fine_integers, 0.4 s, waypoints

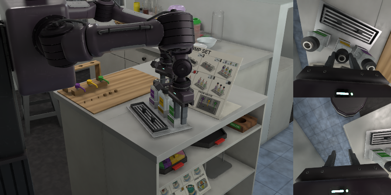R 491 -156 159, 0 0 -100, 4 100 0, 40. L 598 140 137, 0 0 -100, -28 96 0, 42. Base. Camera -101 -1121 783, 39 82 -43, 90 -43 -1
49062,-15631,15935,618,31397,-12,4042,59807,14032,13686,4438,-31099,-14,4176,0,0,0

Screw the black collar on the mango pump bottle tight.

49058,-15639,15936,619,31400,-11,4042,59804,14064,13699,-6734,-30706,-104,3194,2,-4,0
